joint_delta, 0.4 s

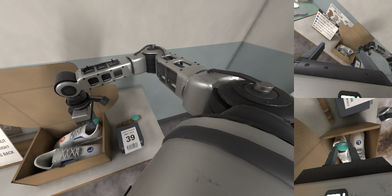R joints 85 30 -92 101 81 -85 12, 437 -84 174, 6 0 -100, -86 50 -5, 36. L joints -16 69 94 144 -64 94 47, 252 303 488, 82 -31 -48, -17 -94 31, 110. Torso joints 474. Base. Head -48 44. Camera 95 -61 552, 48 -54 -69, -75 -67 0

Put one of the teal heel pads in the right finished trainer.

R483414472363484521466490 L500499500501500500499500 B500500500 E500500
